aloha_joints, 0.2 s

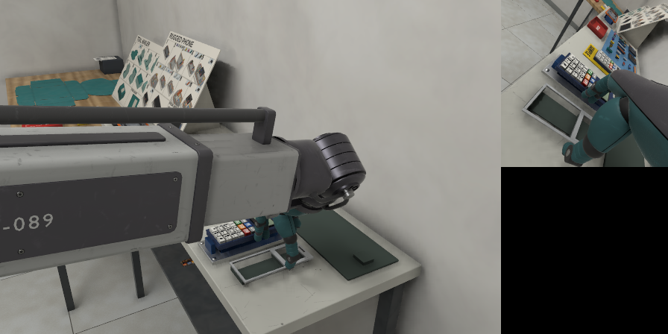R joints 9 79 100 38 -78 -92, 628 19 40, 0 0 -100, 27 96 0, 75, tips 15 2 122, 23 92 122, 7 93 123, -9 32 78, -18 32 70. Torso joints 698. Base. Camera 176 -379 479, 63 64 -43, 72 -70 1
[0.165, 1.383, 0.100, 0.664, -1.356, -1.604, 0.81, 0.015, 0.002, 0.122, 0.023, 0.092, 0.122, 0.007, 0.093, 0.123, -0.009, 0.032, 0.078, -0.018, 0.032, 0.070, 0.698, 0.000, 0.000, 0.000]

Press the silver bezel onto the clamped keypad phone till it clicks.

[0.163, 1.368, 0.102, 0.665, -1.343, -1.612, 0.80, 0.015, 0.003, 0.122, 0.024, 0.092, 0.123, 0.007, 0.093, 0.123, -0.009, 0.032, 0.078, -0.017, 0.033, 0.070, 0.698, 0.000, 0.000, 0.000]
